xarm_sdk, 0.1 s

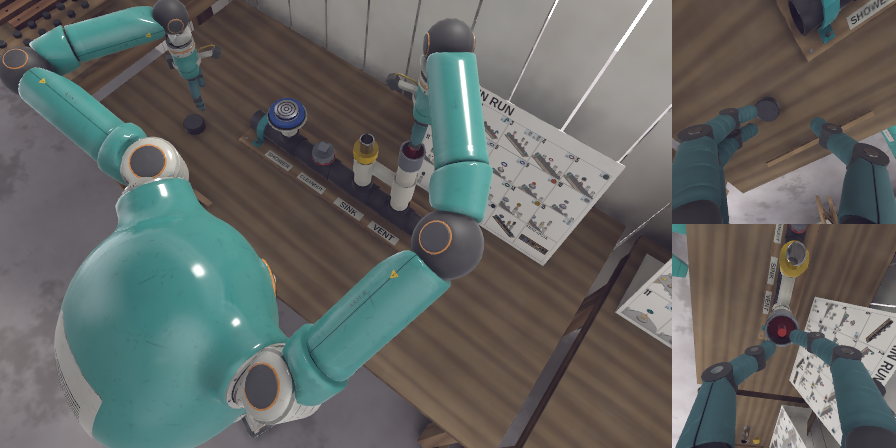R 544 7 357, 1 5 -100, 84 54 4, 31, tips 0 -18 146, 12 14 147, -12 47 147. L 283 521 163, 0 0 -100, -32 -95 0, 58, tips 0 38 145, 12 -37 146, -12 -37 147. Base. Camera 89 -367 1101, 26 37 -89, 83 -56 1
right.set_servo_cartesian([543.7, 7.5, 357.1, 177.8, -2.1, 122.8])
right.set_gripper_position(212)
right.move_thumb(0.0, -17.6, 145.7)
right.move_index(11.5, 14.5, 147.1)
right.move_middle(-11.5, 47.4, 146.7)
left.set_servo_cartesian([282.9, 521.4, 163.0, 180.0, -0.2, -18.8])
left.set_gripper_position(393)
left.move_thumb(0.0, 38.2, 145.2)
left.move_index(11.5, -37.0, 146.0)
left.move_middle(-11.5, -37.4, 146.8)
base.move(0.0, 0.0, 0.0)

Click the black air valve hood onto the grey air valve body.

right.set_servo_cartesian([541.5, 4.2, 367.0, 177.8, -2.1, 122.8])
right.move_thumb(0.0, -18.2, 144.9)
right.move_index(11.5, 14.6, 147.0)
right.move_middle(-11.5, 47.7, 146.7)
left.set_servo_cartesian([280.7, 525.3, 155.0, 180.0, -0.2, -18.8])
left.set_gripper_position(484)
left.move_thumb(0.0, 46.2, 146.2)
left.move_index(11.5, -45.0, 147.0)
left.move_middle(-11.5, -45.4, 146.8)
base.move(0.0, 0.1, 0.0)
